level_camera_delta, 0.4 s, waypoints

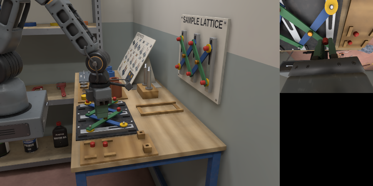R -136 363 780, 0 100 -1, 39 -1 -92, 15. Base. Camera 440, 0 34 94, 100 0 0

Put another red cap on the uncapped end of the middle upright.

R441503569500500500485 B500500500
